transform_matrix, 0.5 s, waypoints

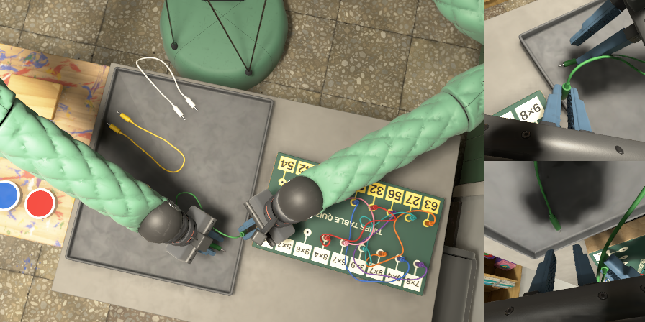R 862 18 82, 27 46 -85, -86 51 0, 26. L 832 93 88, 33 -51 -79, -84 -54 0, 10. Base. Camera 801 87 1137, -13 0 -99, -1 100 0
right matrix: -0.433 -0.860 0.271 0.862 -0.729 0.511 0.455 0.018 -0.530 0.000 -0.848 0.082; gripper: 0.026
left matrix: 0.431 -0.838 0.333 0.832 -0.667 -0.545 -0.508 0.093 0.608 -0.003 -0.794 0.088; gripper: 0.010
base: 0.000 0.000 0.000

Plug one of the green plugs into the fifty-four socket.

right matrix: -0.432 -0.860 0.272 0.863 -0.729 0.511 0.456 0.018 -0.531 -0.001 -0.847 0.071
left matrix: 0.439 -0.821 0.366 0.831 -0.628 -0.571 -0.528 0.094 0.643 0.002 -0.766 0.089; gripper: 0.000
base: 0.000 0.000 0.001
